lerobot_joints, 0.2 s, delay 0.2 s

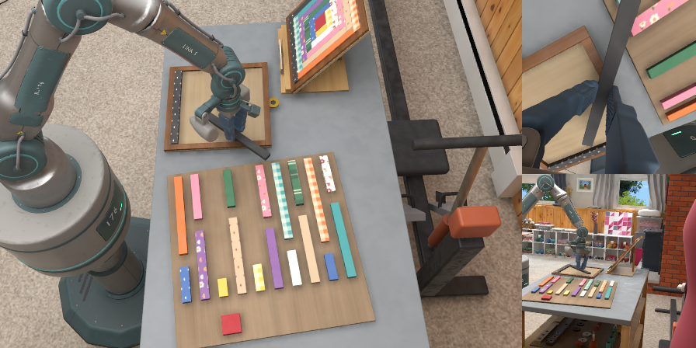R joints -31 33 114 -4 36 -116, 445 240 63, -2 -6 -100, -49 -87 7, 19. Torso joints 220. Base. Camera 693 -458 1163, -12 47 -88, 98 18 -4
{"j1.pos": -31.3, "j2.pos": 32.8, "j3.pos": 114.4, "j4.pos": -4.2, "j5.pos": 35.6, "j6.pos": -115.6, "grip.pos": 21, "t1.pos": 220.1, "forward.pos": 0.0, "left.pos": 0.0, "turn_left.pos": 0.0}

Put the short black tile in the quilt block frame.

{"j1.pos": -42.3, "j2.pos": 34.9, "j3.pos": 110.2, "j4.pos": -4.2, "j5.pos": 37.2, "j6.pos": -124.3, "grip.pos": 15, "t1.pos": 220.1, "forward.pos": 0.0, "left.pos": 0.0, "turn_left.pos": 0.0}
